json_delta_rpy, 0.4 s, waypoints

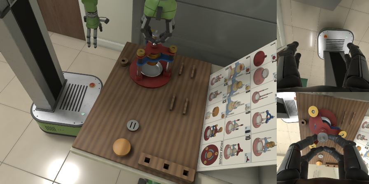R 552 -231 1069, 0 0 -100, 100 -5 0, 23, tips 18 -20 146, 18 19 146, -18 7 142, -18 -6 142. L 208 161 696, 0 0 -100, 0 -100 0, 126, tips 18 74 147, 18 -74 147, -18 -74 147, -18 74 147. Base. Camera 536 -793 1526, -2 58 -81, 99 12 6

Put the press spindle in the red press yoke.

{"right": {"position": {"x": -10.2, "y": 3.9, "z": 0.3}, "rotation": {"roll": -0.1, "pitch": 0.0, "yaw": -38.5}, "grip": 0.07, "thumb": {"thumb_x": 0.0, "thumb_y": 14.0, "thumb_z": -5.0}, "index": {"index_x": -1.0, "index_y": -18.4, "index_z": -6.9}, "middle": {"middle_x": 0.0, "middle_y": -4.2, "middle_z": -1.8}, "ring": {"ring_x": 0.0, "ring_y": 4.4, "ring_z": -1.8}}, "left": {"position": {"x": 0.4, "y": -0.1, "z": -0.1}, "rotation": {"roll": 0.0, "pitch": -0.1, "yaw": 0.0}}}
